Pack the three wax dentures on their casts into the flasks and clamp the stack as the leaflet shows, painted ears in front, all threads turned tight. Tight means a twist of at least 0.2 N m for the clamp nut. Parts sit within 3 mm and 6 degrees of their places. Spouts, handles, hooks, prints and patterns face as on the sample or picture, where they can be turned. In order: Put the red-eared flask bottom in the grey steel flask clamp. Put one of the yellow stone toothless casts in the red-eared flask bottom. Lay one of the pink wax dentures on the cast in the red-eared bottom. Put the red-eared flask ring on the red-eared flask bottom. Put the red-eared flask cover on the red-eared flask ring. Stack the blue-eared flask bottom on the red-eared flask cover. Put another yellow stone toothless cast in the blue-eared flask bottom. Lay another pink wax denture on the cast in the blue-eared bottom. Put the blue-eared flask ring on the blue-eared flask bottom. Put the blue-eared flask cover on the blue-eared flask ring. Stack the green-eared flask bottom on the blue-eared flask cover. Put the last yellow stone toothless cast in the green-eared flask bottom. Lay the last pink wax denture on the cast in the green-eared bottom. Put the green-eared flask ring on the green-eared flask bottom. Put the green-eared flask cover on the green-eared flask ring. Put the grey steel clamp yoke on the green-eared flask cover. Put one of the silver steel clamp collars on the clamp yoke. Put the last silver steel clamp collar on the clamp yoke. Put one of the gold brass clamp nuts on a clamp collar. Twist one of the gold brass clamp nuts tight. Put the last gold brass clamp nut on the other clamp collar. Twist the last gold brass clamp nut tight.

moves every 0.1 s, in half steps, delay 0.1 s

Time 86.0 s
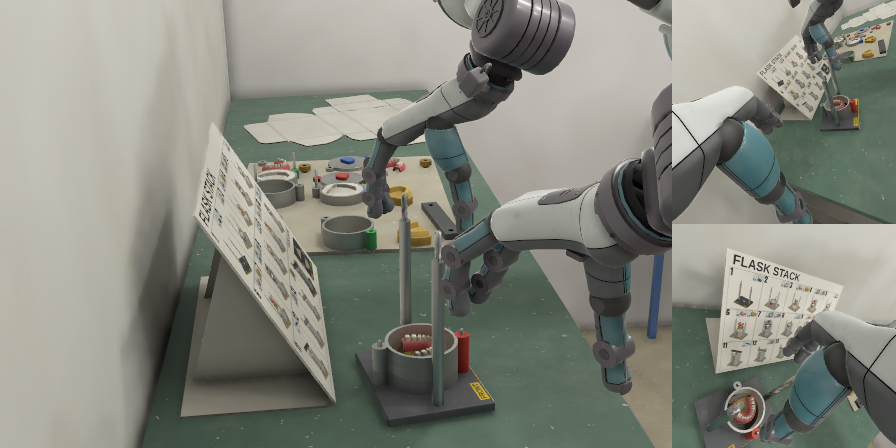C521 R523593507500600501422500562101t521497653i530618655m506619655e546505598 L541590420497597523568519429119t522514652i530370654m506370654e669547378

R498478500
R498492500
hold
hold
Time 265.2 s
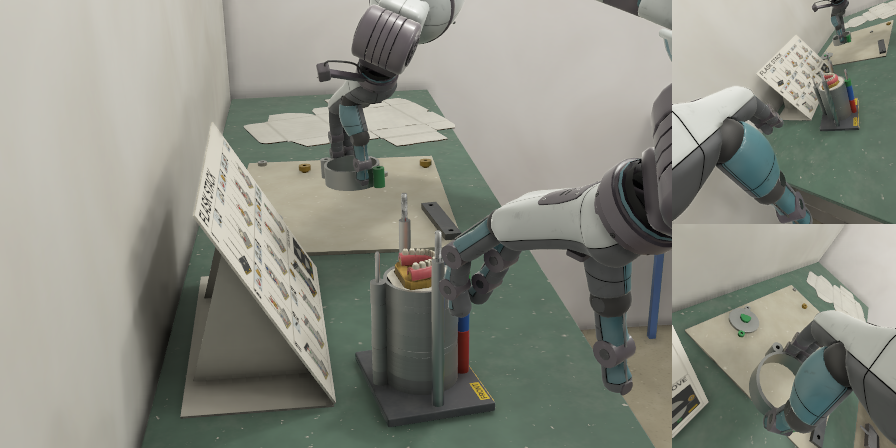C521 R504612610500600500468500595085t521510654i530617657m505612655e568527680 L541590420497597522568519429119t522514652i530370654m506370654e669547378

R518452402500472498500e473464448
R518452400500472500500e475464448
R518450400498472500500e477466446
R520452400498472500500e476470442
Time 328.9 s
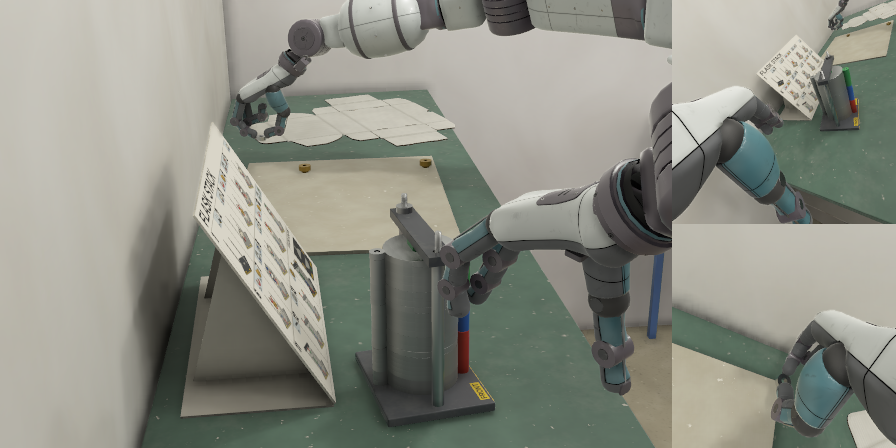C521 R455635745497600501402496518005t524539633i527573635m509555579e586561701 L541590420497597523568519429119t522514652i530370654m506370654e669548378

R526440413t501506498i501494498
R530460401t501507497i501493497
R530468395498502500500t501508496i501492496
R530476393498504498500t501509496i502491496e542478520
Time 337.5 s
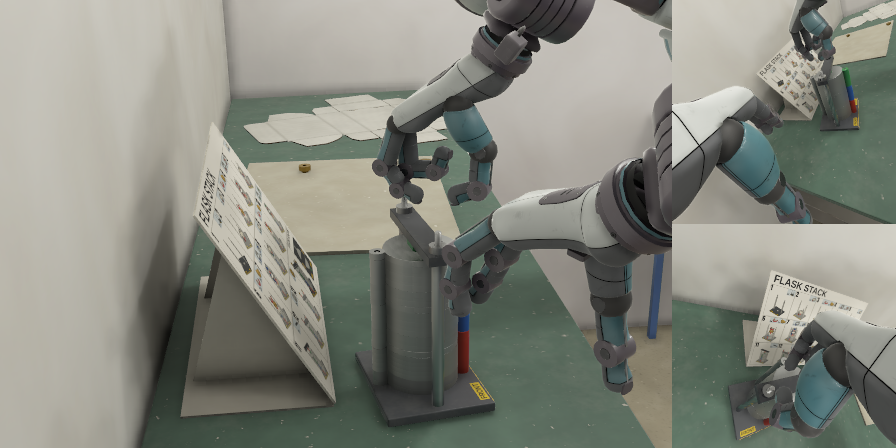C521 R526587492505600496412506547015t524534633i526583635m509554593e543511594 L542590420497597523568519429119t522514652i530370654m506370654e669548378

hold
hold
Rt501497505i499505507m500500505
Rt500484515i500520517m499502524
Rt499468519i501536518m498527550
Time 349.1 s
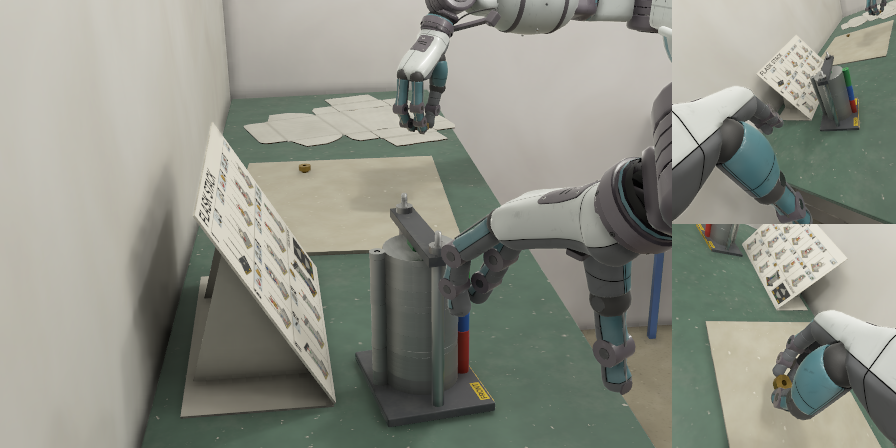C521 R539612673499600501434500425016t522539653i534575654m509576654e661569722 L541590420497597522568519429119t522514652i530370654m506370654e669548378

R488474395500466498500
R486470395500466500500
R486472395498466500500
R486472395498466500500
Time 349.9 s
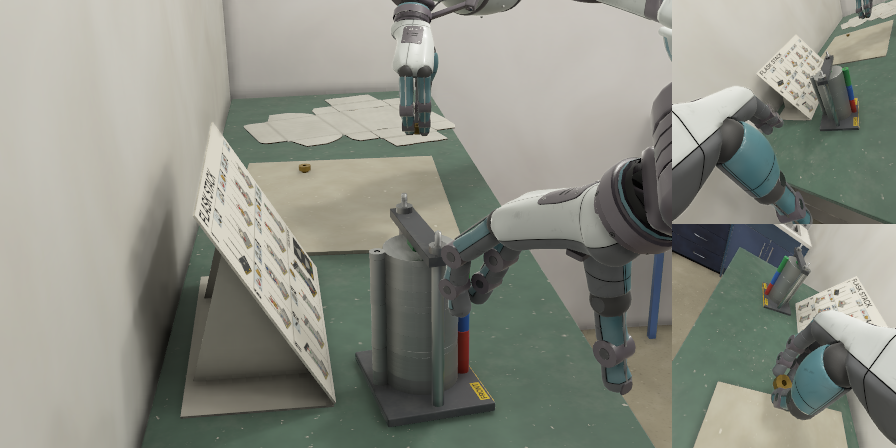C521 R533600628499600500479500402016t522539653i534575654m509576654e625550719 L541590420497597522568518429119t522514652i530370654m506370654e669548378

R488474395500466500500t501510497e399450458
R486472395498466500500t501511497i499494498e401452451
R486472397498466500500t502513497i499493498m499494498e400454443
R486474397500466500500t502513496e402462439
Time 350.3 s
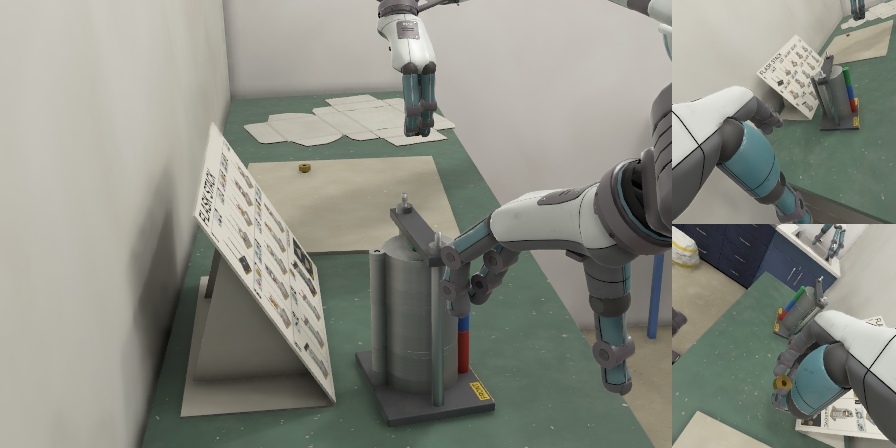C521 R530594605499600500505500400016t522539653i533575654m509576654e604539710 L541590420497597522568518429119t522514652i530370654m506370654e669548378

R488472395500466500500e403462431
R488474395500466500500e404464423
R485472393498466500500e408470419
R485478393498466500500e411476414
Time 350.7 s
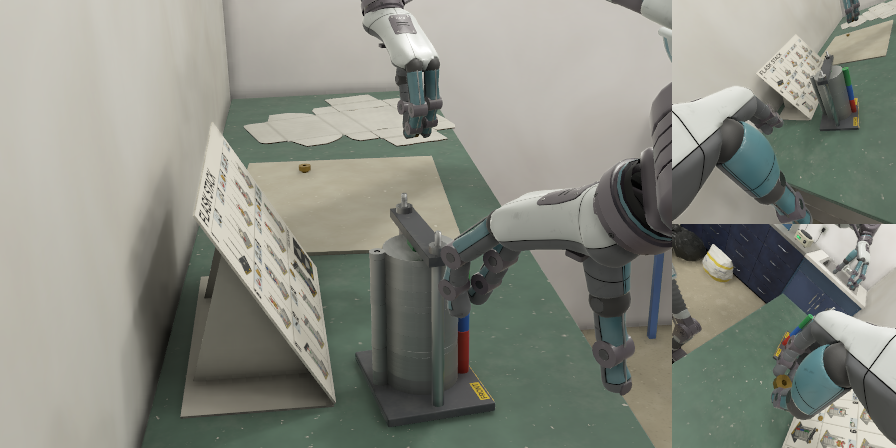C521 R527588583499600500530501405016t522539653i534575655m508575654e582530695 L541590420497597522568518429119t522514652i530370654m506370654e669548378

R485482393500468500500e412482406
R485482393500468500500e418480400
R487488393498472500500e426484399
R487490393498476500500e434488400
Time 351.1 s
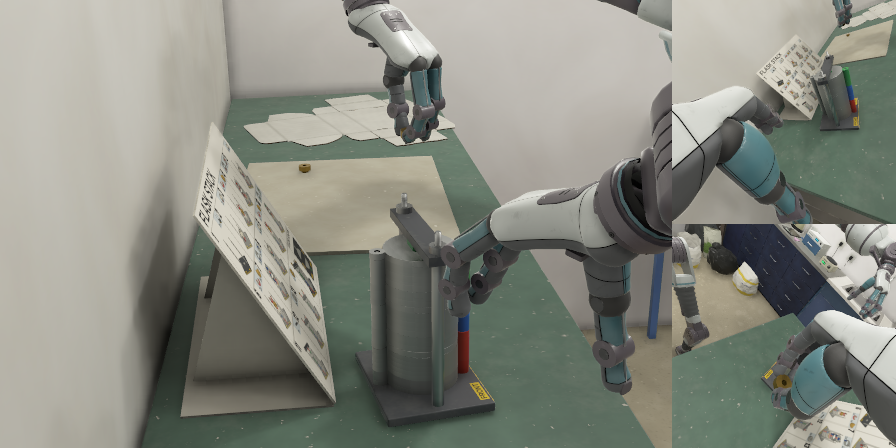C521 R524584560499600500553500415016t522539653i534575655m508575654e564525675 L541590420497597522568518429119t522514652i530370654m506370654e669548378

R487496393500482502500e438496398
R487500393500486502500e446500403
R488510401498490500500e455502410
R490518415498494500500e464504421
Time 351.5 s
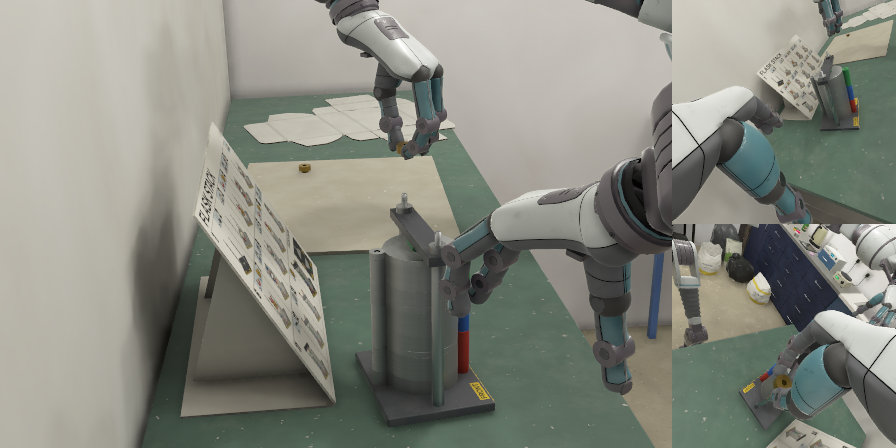C521 R521583537499600500564501424016t522539653i534575655m508575654e550524653 L541590420497597522568518429119t522514652i530370654m506370654e669548378

R493524446
R496524476t500512497m500494497
R498514496
Rt500508498i499494498m500496498
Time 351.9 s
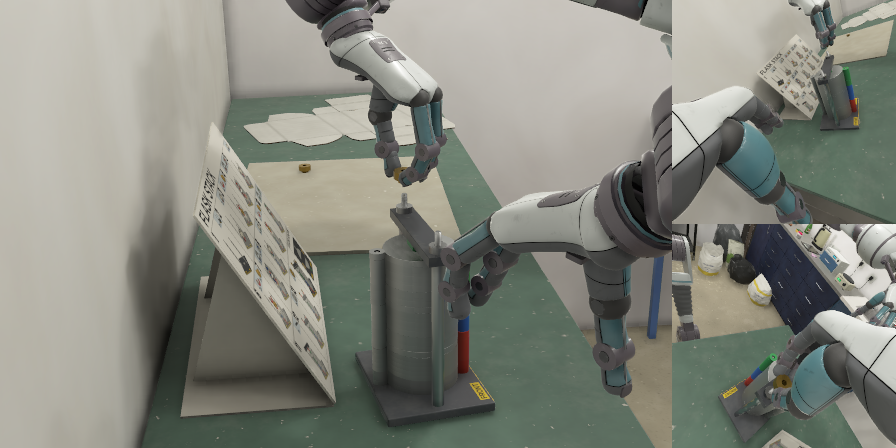C521 R519587524499600500567500425016t522539653i534575655m508575654e545526642 L541590420497597523568519429119t522514652i530370654m506370654e669548378

hold
hold
R502506498i499495499
R502510498500500498500
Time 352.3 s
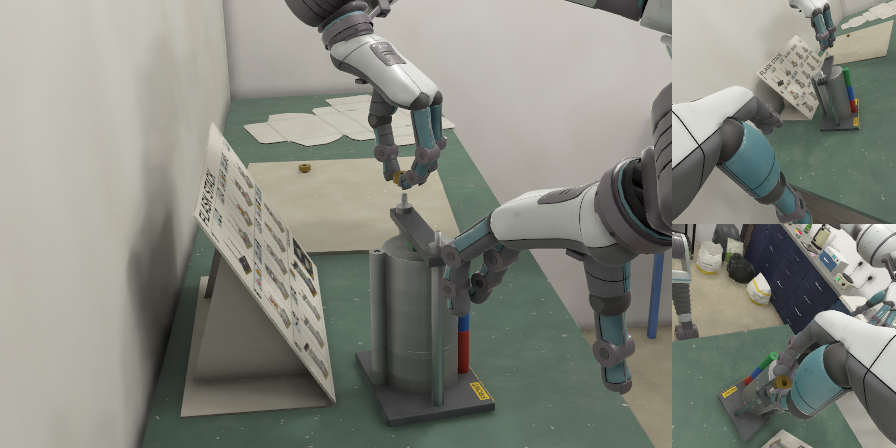C521 R519588524499600499566500425016t522538653i534574654m508575654e545526642 L541590420497597522568519429119t522514652i530370654m506370654e669548378

R500514500
R500514502
R500516500
R500514500
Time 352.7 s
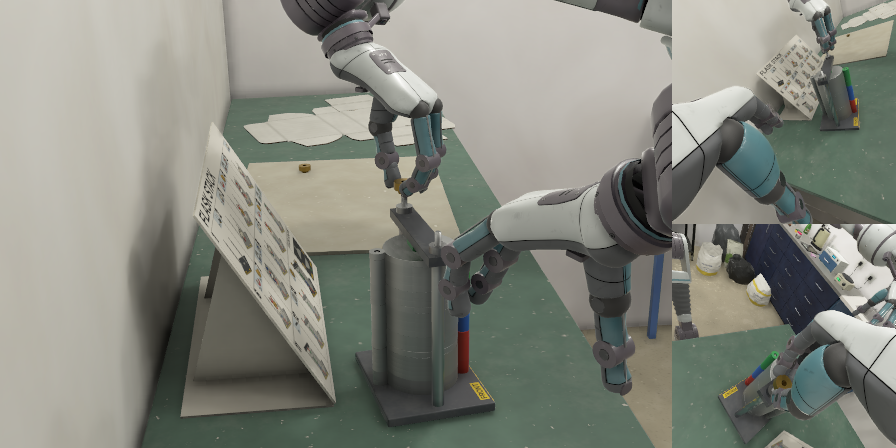C521 R519590524500600499566499425016t522538653i534575655m508575654e544528642 L541590420497597523568519429119t522514652i530370654m506370654e669548378

R500512500e500504502
R500510500 Le498500500
R500506500
Rt501510498
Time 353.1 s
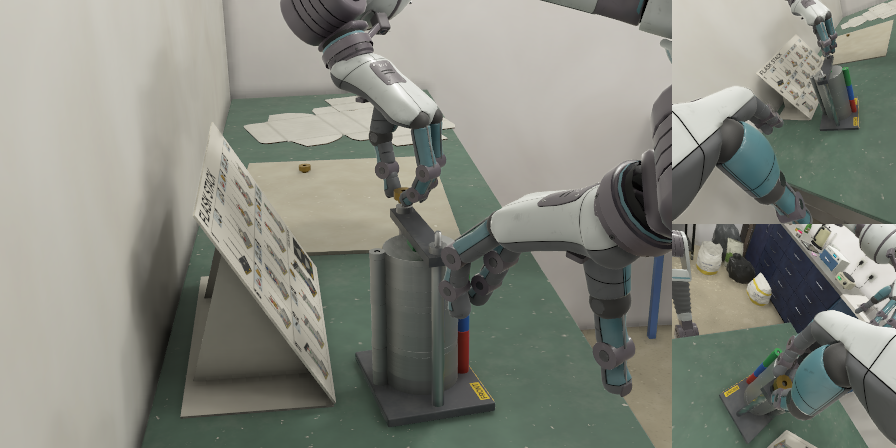C521 R519593524500600499566499425016t521538653i534574655m508575654e544529642 L541590420497597523568518429119t522514652i530370654m506370654e669548378

Ri499495498
Rt501512497i499494498m500495499
R500502500500502500500t502515496i499493497m500494498
R500502500500520500500t502517495i498492497m500493497
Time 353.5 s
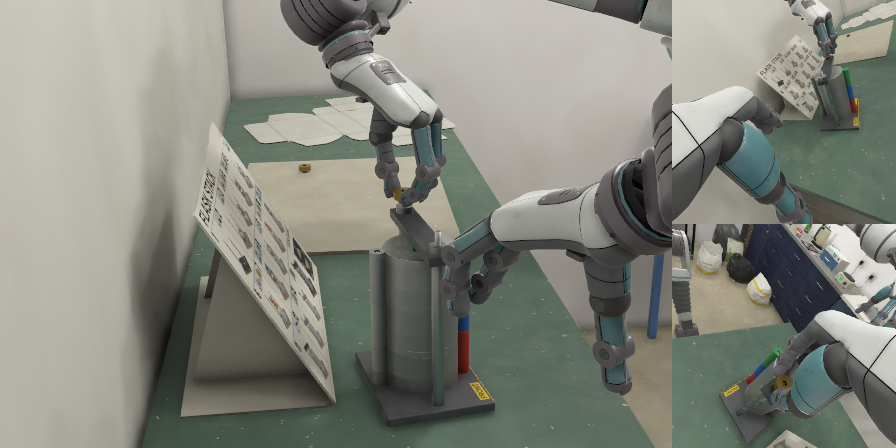C521 R519593524500600499566499425016t521538653i534574654m508575654e544529642 L541590420497597523568519429119t522514652i530370654m506370654e669548378

R502502500500542500500e519478534
R502500502500570500500e535450547
R502500502500588500500
R502500502498586500500e553404533
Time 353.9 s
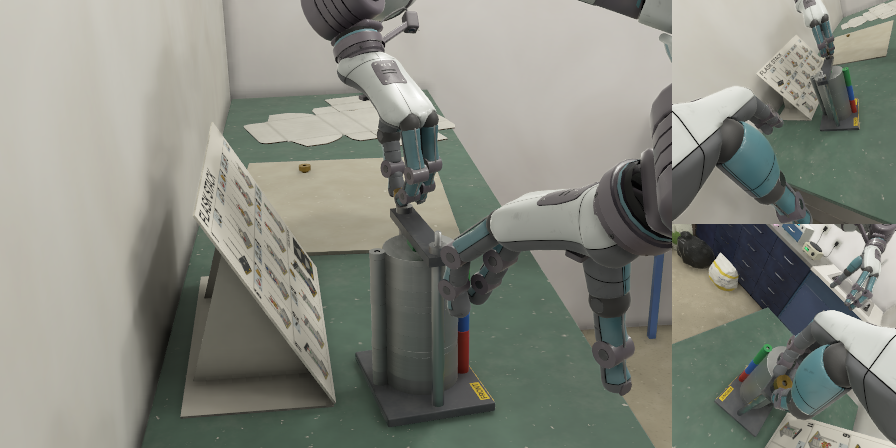C521 R519593524500600500534500406015t521539653i533574654m509575654e548523647 L541590420497597523568519429119t522514652i530370654m506370654e669548378

R502500502498574502500
R504500500500568502500
R504500500500560500500e556374456
R502500502500552500500e557380442
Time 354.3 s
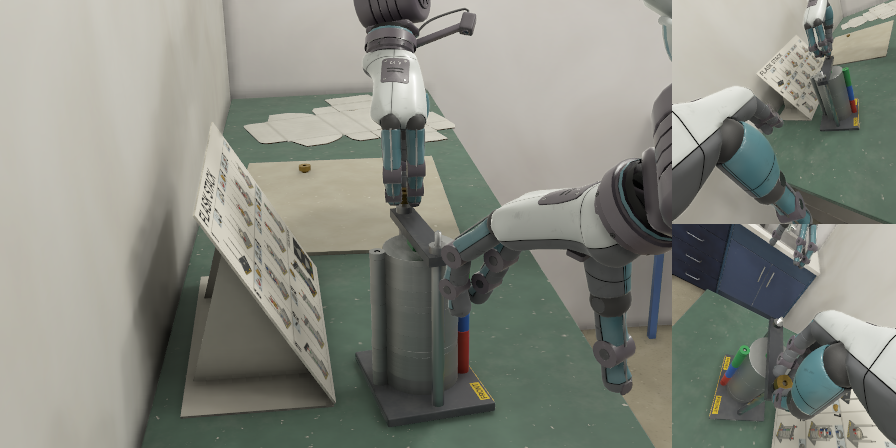C521 R519593524499600500481500402015t520539653i533574654m509576654e559501649 L541590420497597523568519429119t522514652i530370654m506370654e669548378

R502500502500548502500e555390430
R502500502500548502500e560392416
R502500502500544500500e563398403
R502498502500540500500e554422414
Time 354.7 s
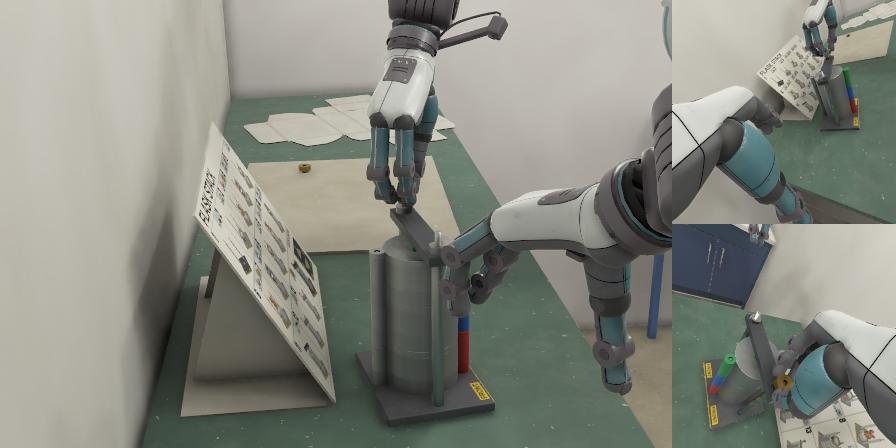C521 R520593524499600500449499414015t520540653i533574654m509576654e570479636 L541590420497597523568519429119t522514652i530370654m506370654e669548378

R502500504502538500500e533456449
R502500504502536500500e514482475
R502500504502536502500e500500496
R502500504502540502500e483516512
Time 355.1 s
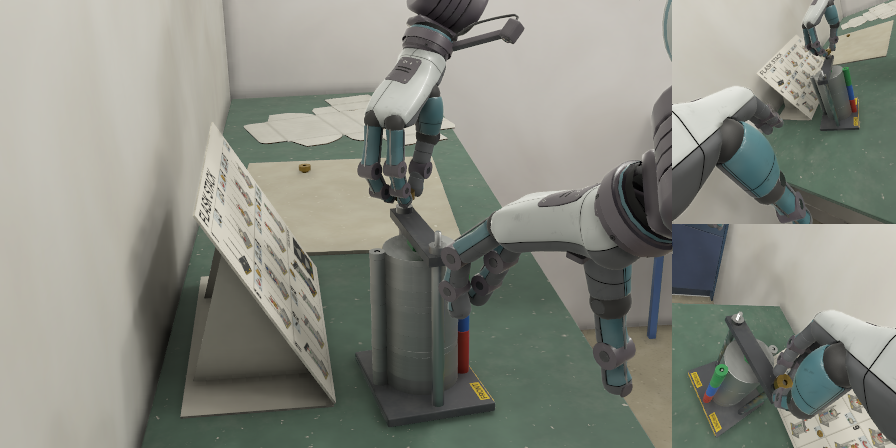C521 R520593524500600500428500430015t521540653i533575655m509576654e577468624 L541590420497597523568519429119t522514652i530370654m506370654e669548378

R502500502500558500500e462540522
R502500500500578500500t503514496i498489497m500491497e445558515
R500500500500590502500e432572499
R502500498502594502500e422584480
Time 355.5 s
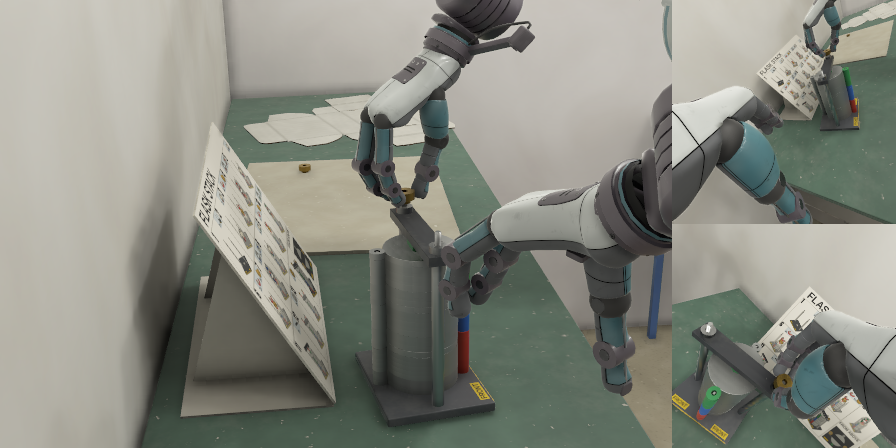C521 R520593523500600500405500470015t522540653i534576655m509576654e570476627 L541590420497597522568519429119t522514652i530370654m506370654e669548378

R502500498502598500500e416596464
R500500498502600500500e434576438
R500498496502600500500e446562423
R502498496502600500500
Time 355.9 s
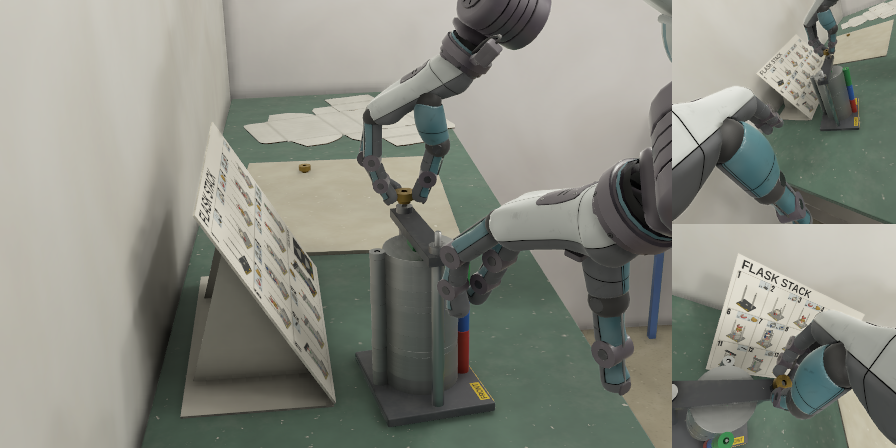C521 R519593523500600499408501540015t522539653i533574655m509575654e554493621 L541590420497597522568518429119t522514652i530370654m506370654e669548378

R500500498502600500500e481518411
R500500498502600500500e495502410
R500498496504586498500
R500498496502566498500
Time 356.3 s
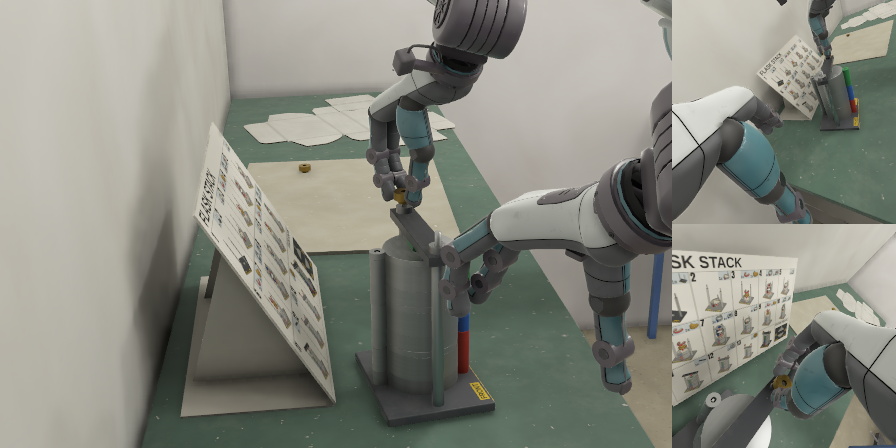C521 R519593523500600499457501590015t522539653i533574655m509575654e550498604 L541590420497597522568519429119t522514652i530370654m506370654e669548378

R500498498502540500500
R500498498500518500500
hold
hold
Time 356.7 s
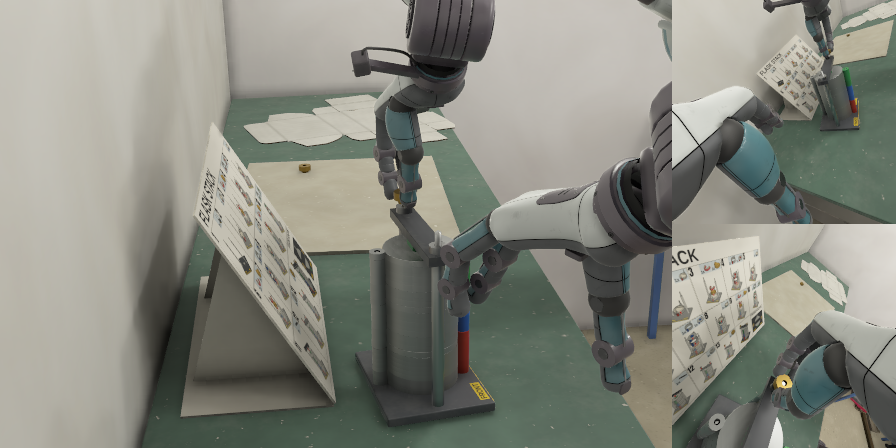C521 R519593523500600499480501598015t522539653i533574655m509576654e548500598 L541590420497597522568519429119t522514652i530370654m506370654e669548378

R500498498500498500500t502514496i499491497m500493497
Rt501506499i499496499m500497499
R500500498500498500500t500499500i499500500m500501500
R500500498500496500500i499501500e504494498
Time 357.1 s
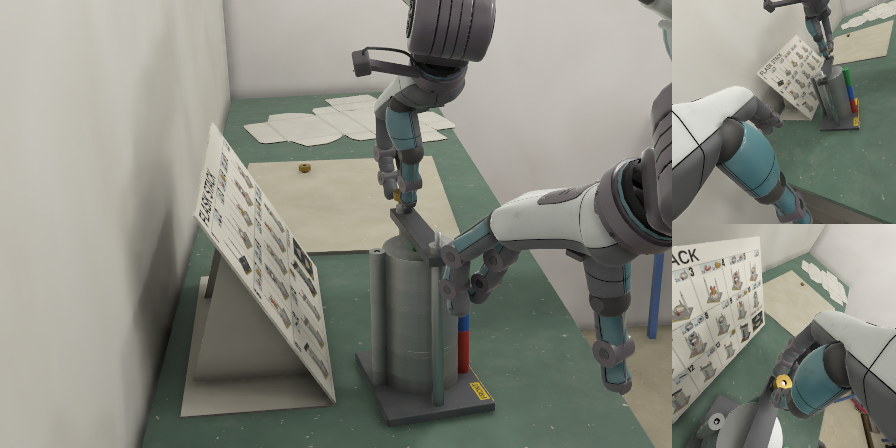C521 R519593523500600499479501598016t522539653i534575655m509576655e548500598 L541590420497597522568519429119t522514652i530370654m506370654e669548378

R502500498500480500500e507488507
R502500498500458500500t500499500i500501500m500501500
R502500500500428500500t500498500i500501500m500502500
R502500500500406500500t500495500i500505499m500506500e509486567
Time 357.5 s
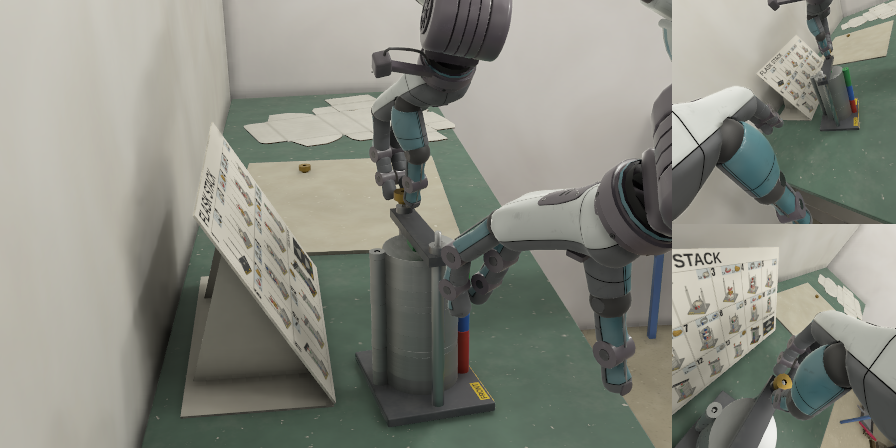C521 R519593523501600500459500591020t522538653i534578655m508578655e549499600 L541590420497597523568519429119t522514652i530370654m506370654e669548378

R502500502498396500500t500494500i500509499m501508500e512486585
R502500502498394500500t500496500i500507499
R502500504498394500500i500502500m500501500e511510615
R503500506498394500500
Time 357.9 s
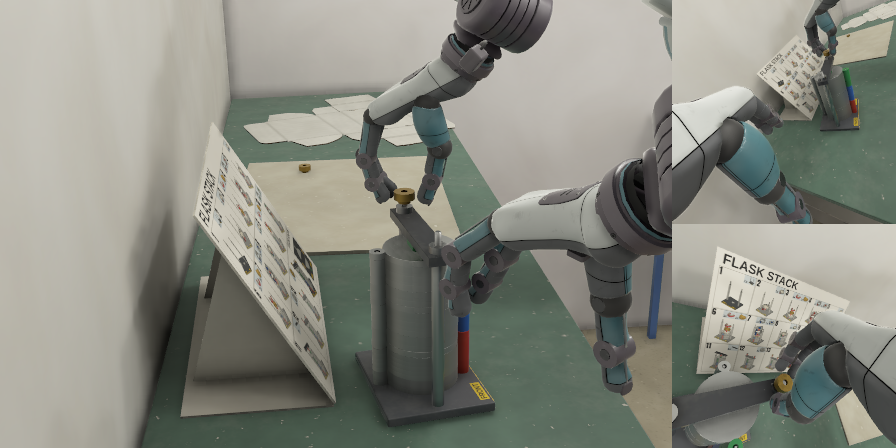C521 R520593523501600501407500537033t521532653i534586654m509586655e551497616 L542590420497597523568519429119t522514652i530370654m506370654e669548378

R501498506498394500500e516532625
R501500506498396500500
R500500504496404498500e517546607
R498502504496414498500e520528580
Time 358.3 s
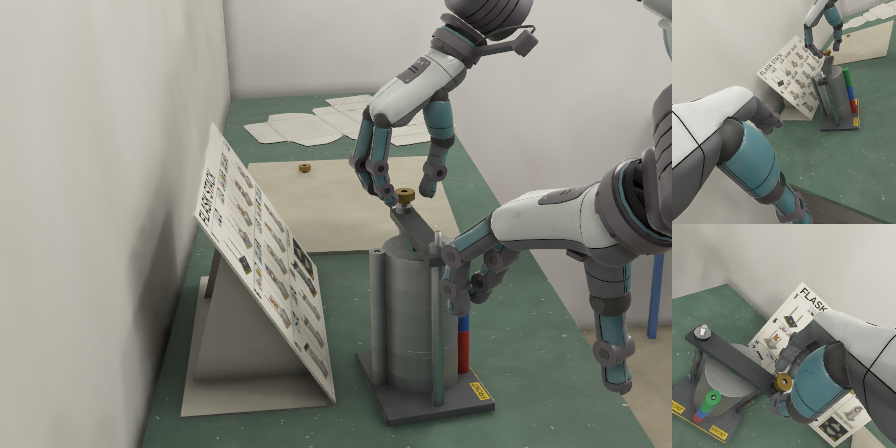C521 R520593524499600502407500462032t521532653i533584654m509584655e554503640 L541590420497597523568519429119t522514652i530370654m506370654e669548378

R496498502496424498500
R496498500498432498500e506530546
R496500500498438498500
R496500500498440498500e489560531
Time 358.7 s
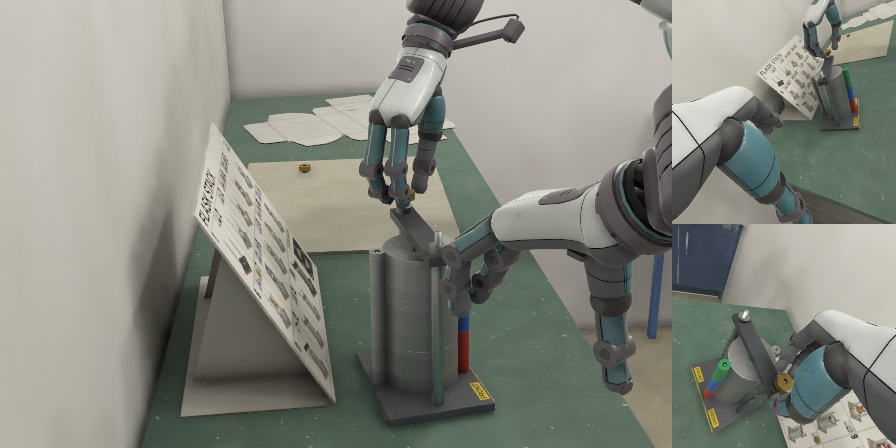C521 R520593524498600502441500419032t521532653i533584654m509584655e557509653 L542590420497597523568519429119t522514652i530370654m506370654e669548378

R496502502498438496500e475604533
R496502502498438496500e470614519
R494502505500436496500
R496500500500432498500
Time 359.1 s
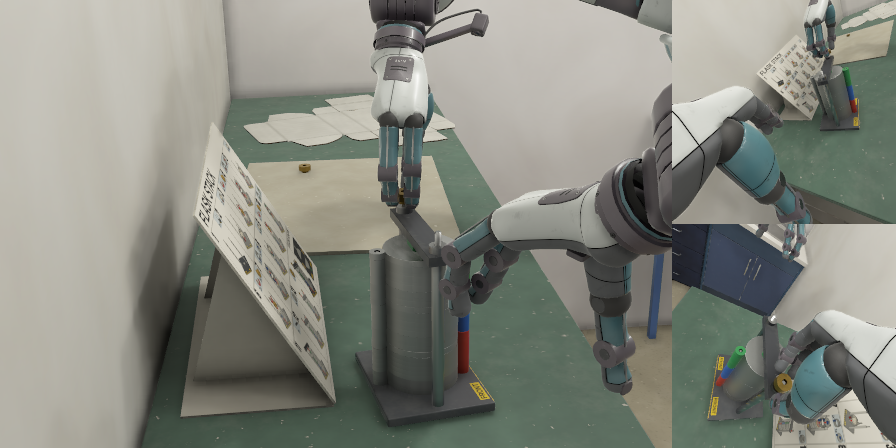C521 R519593525498600500482500402032t521532653i533584654m509584655e553526659 L541590420497597522568519429119t522514652i530370654m506370654e669548378

R498500498500428498500e469570471
R500502498502422496500
R498500498502412496500e462554435
R498502496502400498500
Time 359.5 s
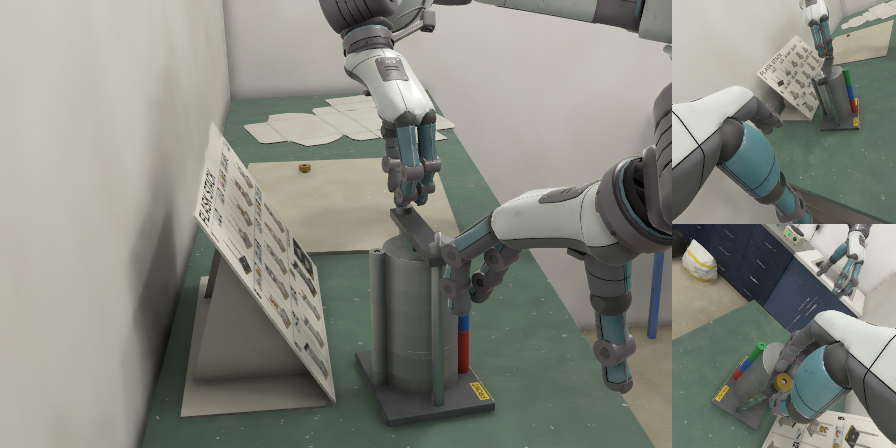C521 R519593525497600499536500407032t521532653i533584654m509584655e547541654 L542590420497597522568519429119t522514652i530370654m506370654e669548378

R496502496502394498500e458530396
R497502494504394498500
R499498494504394498500e468494383
R502500496504394500500e475482384
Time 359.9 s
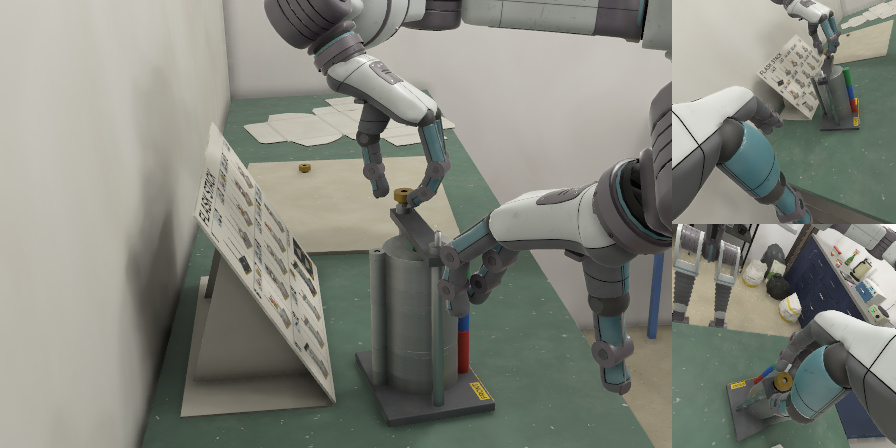C521 R518594524498600497591501458032t521532653i533584654m509584655e539549636 L541590420497597522568518429119t522514652i530370654m506370654e669548378

R502498496504410500500
R502498498506432499500e491482429
R500498500504460500500e498474460
hold
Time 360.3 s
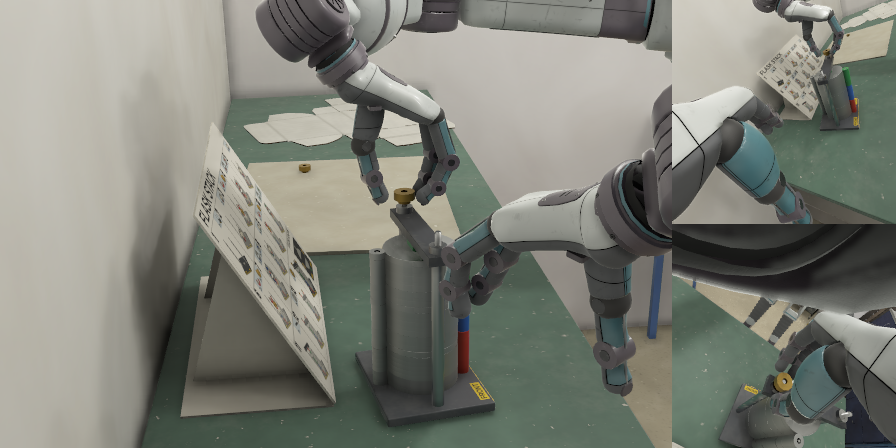C521 R518594524499600498599501516032t521532653i533584654m509584655e535546617 L541590420497597522568519429119t522514652i530370654m506370654e669548378

hold
hold
R500500500502502500500t500501500i500499500m500499500
Rt500505500i500496500m500495500
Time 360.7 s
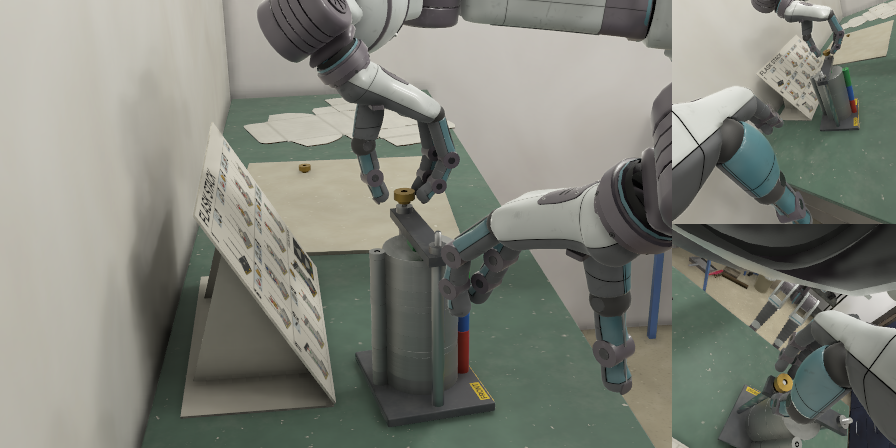C521 R518593524500600498598501518032t521532653i533584654m509584655e535544615 L541590420497597522568519429119t522514652i530370654m506370654e669548378

Ri500495500m500495500
Rt500504500i500495500m500495500
Rt500504500i500495500m500495500
Ri501500500m500499500
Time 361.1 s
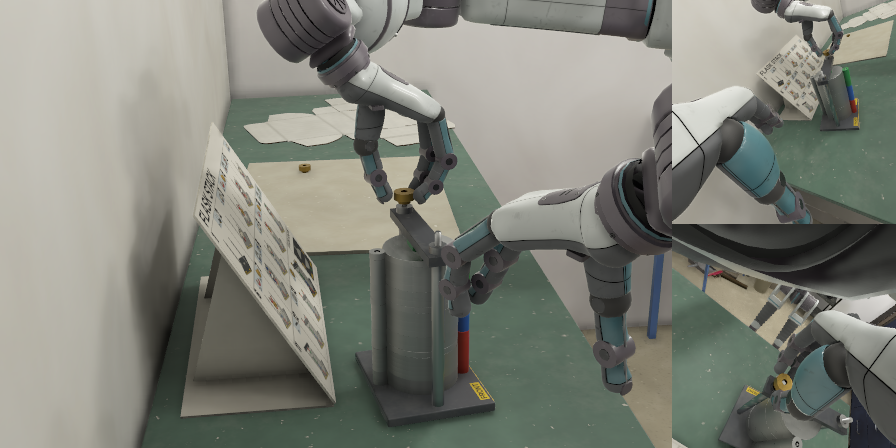C521 R518593524500600499598500518022t522537653i534579655m509579655e535544615 L541590420497597523568519429119t522514652i530370654m506370654e669548378

Rt500504500i500501500
Rt500503499i499497499m500496498
Rt501508497i499493498m500492497
R500500500500504500500t501514495i499490497m500489496
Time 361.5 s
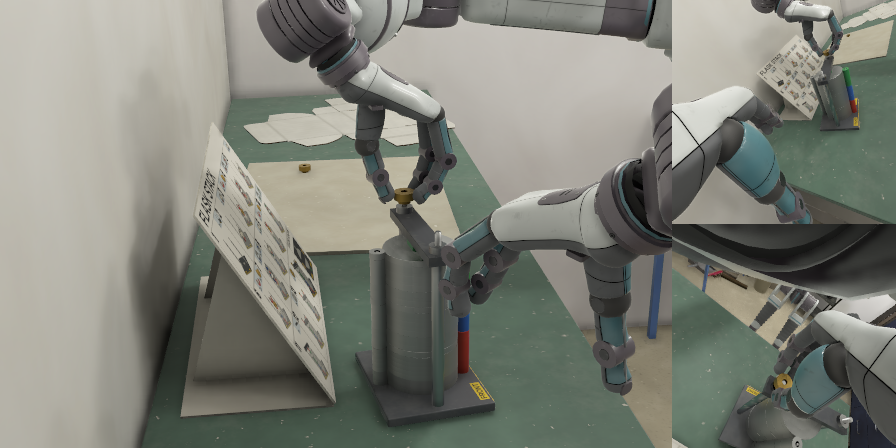C521 R518593524500600499598500518019t522539653i534579655m509579655e535544615 L541590420497597523568519429119t522514652i530370654m506370654e669548378

R500500500500522500500t501515495
R498500500500544500500e506498538
R498500502500572500500
R500500504498594500500t501514496e517494591
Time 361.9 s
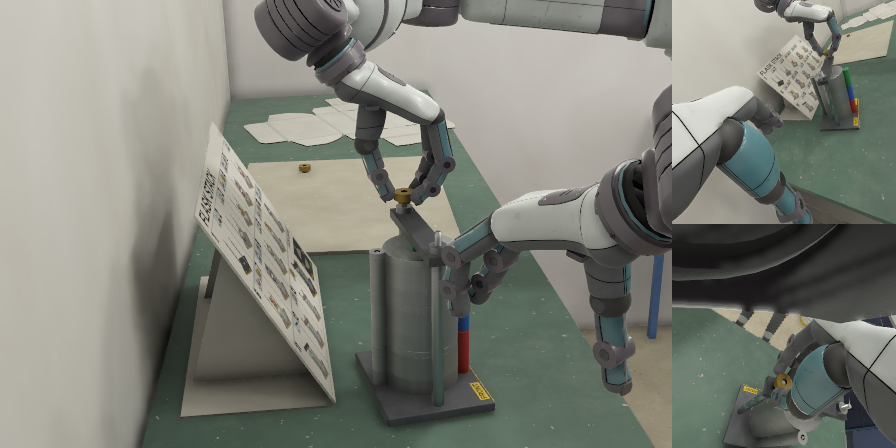C521 R518593524499600499600501496016t522540652i534577654m509577655e536544619 L541590420497597523568519429119t522514652i530370654m506370654e669548378

R500500504498606500500
R500500504498608500500e533484611
R500500504498608500500e541472611
R502500504496606500500e546454600
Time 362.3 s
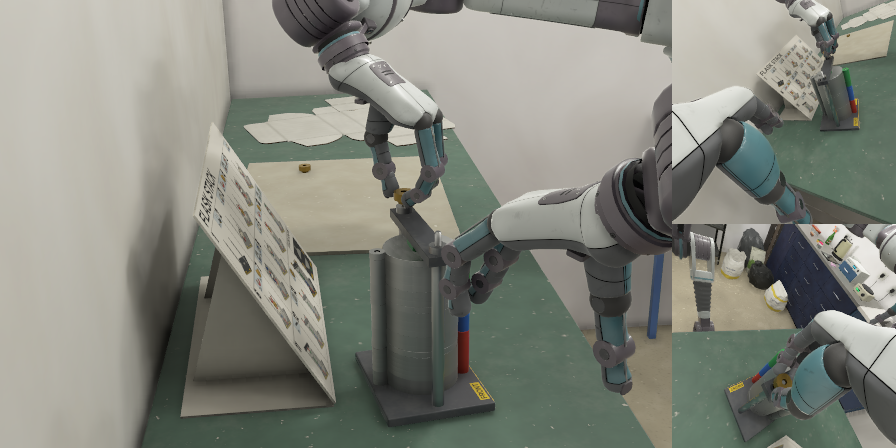C521 R519594524499600501570502428016t522540652i534577654m509577654e540542638 L541590420497597523568519429119t522514652i530370654m506370654e669548378

R502498502496598500500
R502498502496588500500
R502500502496580500500e542422540
R502500502498570502500
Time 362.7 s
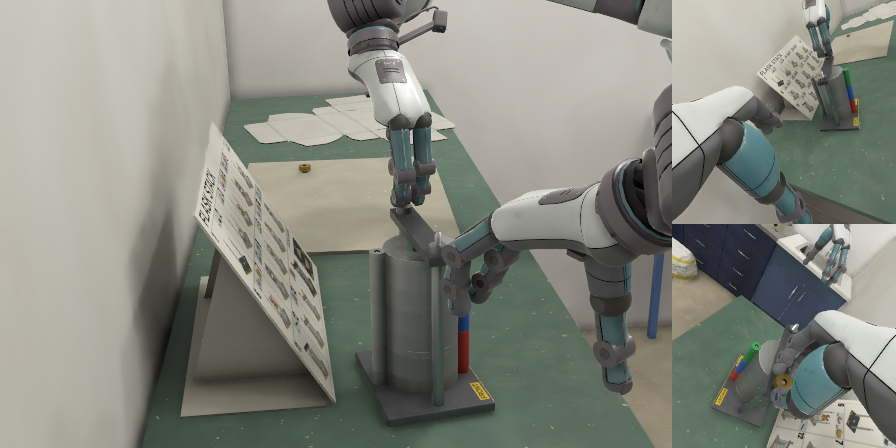C521 R519594524499600501508501400016t523540652i534577654m509577654e549531655 L541590420497597523568519429119t522514652i530370654m506370654e669548378

R502498500498562502500
R502498500498560502500
R502498500498558500500e532408477
R504500500500558500500e522430474
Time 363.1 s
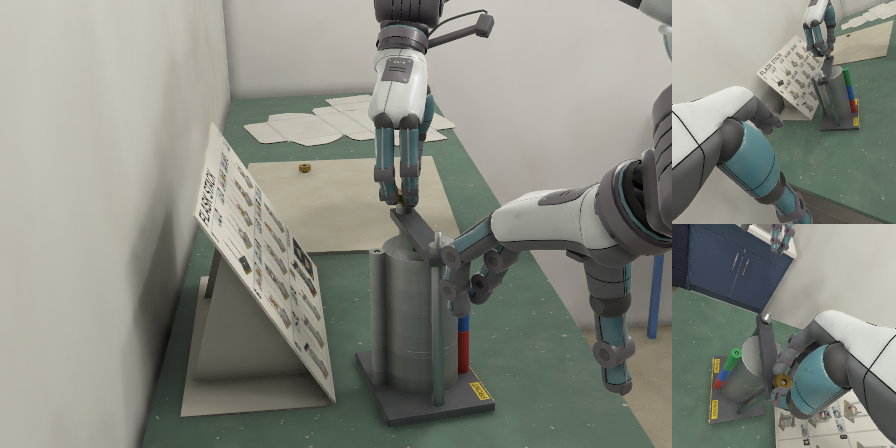C521 R519593524499600500462500407016t523540652i534577654m509577654e556513656 L541590420497597523568519429119t522514652i530370654m506370654e669548378

R504500500502558502500e502478484
R502500500500560502500e485520491
R502500498500570502500e467552487
R502498498500580500500e460550466
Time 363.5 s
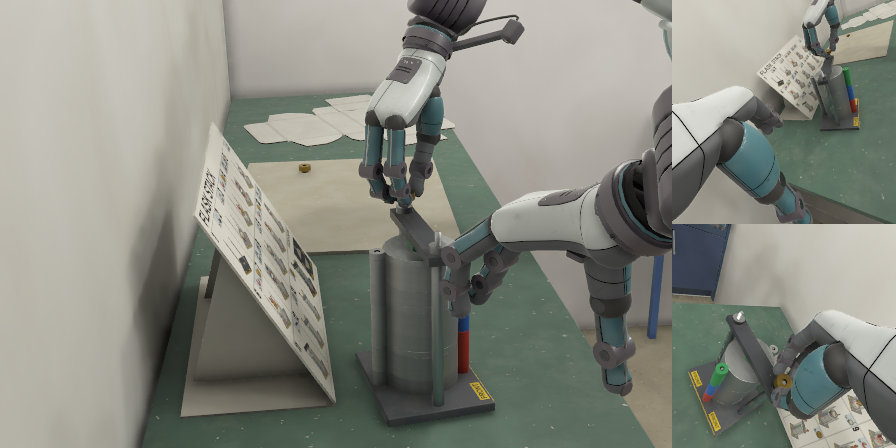C521 R520593524500600500427500432016t522540652i534577654m509577655e557507653 L541590420497597523568519429119t522514652i530370654m506370654e669548378

R502500496502590500500
R502500496502600502500e474470402
R502498496502606502500e478458382
R500500496504608502500
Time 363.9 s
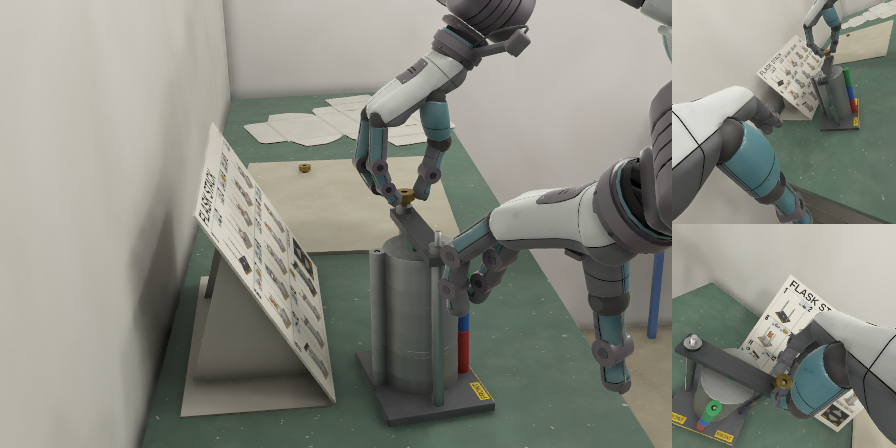C521 R520593524500600499400500493016t523540652i534577654m509577654e550510641 L541590420497597522568518429119t522514652i530370654m506370654e669548378

R500500496504606500500e489462370
R500500496504606500500e496466376
R500498496504608500500
R498498498504608500500t499515496e489508405
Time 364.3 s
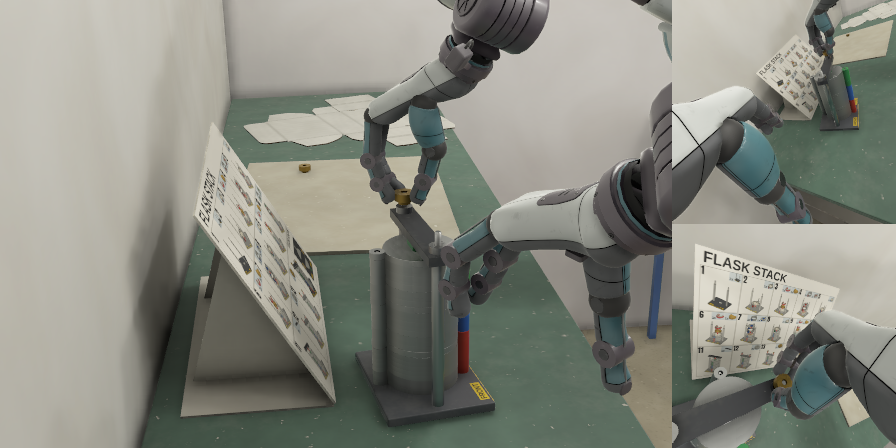C521 R520593523500600498424501565016t522540652i534576654m509577654e548503617 L541590420497597522568518429119t522514652i530370654m506370654e669548378

R498500498504594498500e500494420
R498500498504572498500e512476435
R500498498502544500500
R500498498502520500500
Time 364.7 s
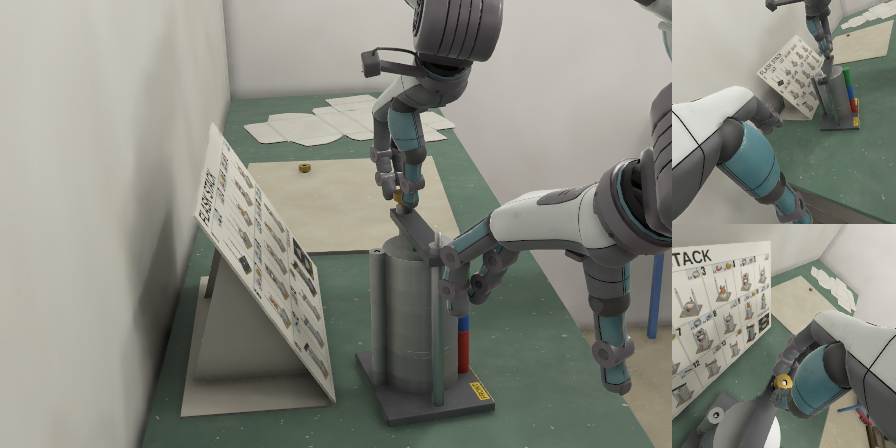C521 R519593523500600499476501597016t521540653i534576654m509577655e548502601 L541590420497597522568519429119t522514652i530370654m506370654e669548378

R500500500
hold
Rt502514496i499494499
R502500500500498500500t501507498i499497499m500496498
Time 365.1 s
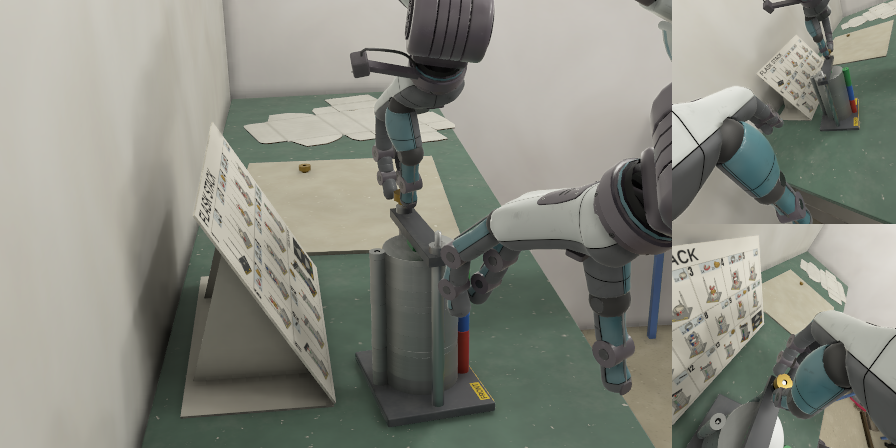C521 R519593523501600499480501598016t521540653i534576654m509577655e548502598 L541590420497597522568519429119t522514652i530370654m506370654e669548378

Rt499500500i500500499m500499500
R500500500500498500500t499499500i500500499m500501500
Ri500501500
R500500500500486500500t500499500m500501500
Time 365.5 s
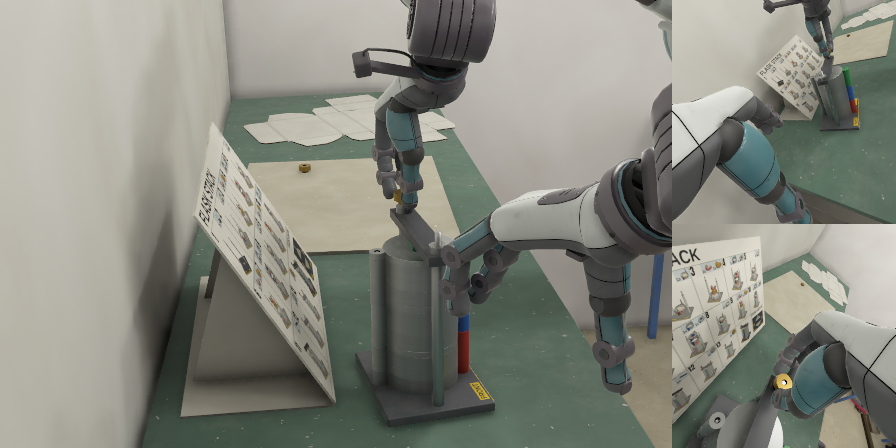C521 R519593523500600500479501598019t521538653i535577654m509578655e548502599 L541590420497597522568519429119t522514652i530370654m506370654e669548378

R502500500500468500500t500499500i500502500m500502500
R502500500500440500500t500494500i500505500m500506500e509482533
R502500502500414500500i499506500m500507499
R502498502500398500500e512486579
